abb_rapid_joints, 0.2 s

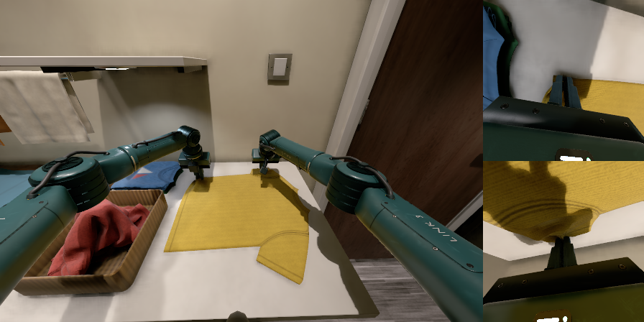R joints 84 3 -86 30 -112 58 -150, 743 -112 17, 52 1 -85, -1 100 0, 4. L joints 88 16 -93 46 84 -74 31, 671 163 16, 24 0 -97, -1 -100 0, 7. Torso joints 255. Base. Head -1 31. Camera 118 -2 426, 85 -2 -52, -2 -100 0
T_ROB_R: MoveAbsJ [83.5,3.4,-86.1,29.6,-111.5,58.3,-149.5], vmax, fine, tool0;
T_ROB_R: g_MoveTo 3.7;
T_ROB_L: MoveAbsJ [87.8,16.2,-92.8,46.2,84.0,-74.0,30.7], vmax, fine, tool0;
T_ROB_L: g_MoveTo 6.7;
Set_torso [255.2];
Set_base [0.0,0.0,0.0];
Set_head [-1.2,31.4];

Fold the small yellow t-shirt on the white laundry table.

T_ROB_R: MoveAbsJ [83.2,2.7,-85.9,27.9,-111.2,58.2,-150.4], vmax, fine, tool0;
T_ROB_R: g_MoveTo 1.2;
T_ROB_L: MoveAbsJ [87.3,15.9,-92.9,45.4,84.0,-73.8,30.3], vmax, fine, tool0;
T_ROB_L: g_MoveTo 7.8;
Set_base [-0.1,0.0,0.0];
